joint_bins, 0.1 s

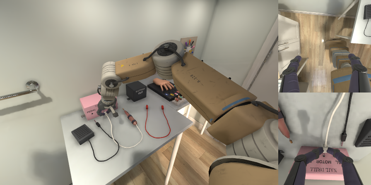R joints 111 22 -123 79 -54 -4 64, 591 -256 50, 47 -4 -88, 9 100 0, 6, tips 0 -10 145, 0 12 146. L joints 165 12 -140 87 -80 69 -133, 359 254 333, 0 0 -100, 0 -100 0, 126, tips 0 75 146, 0 -74 147. Torso joints 400. Base. Head -42 32. Camera 99 -60 491, 63 -57 -53, -67 -74 0

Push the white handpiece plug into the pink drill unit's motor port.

126 125 128 118 129 132 124 0 128 128 128 128 128 128 128 128 128 128 128 128 128 255 128 128 128 128 128 128 128 128 128 128 128 128
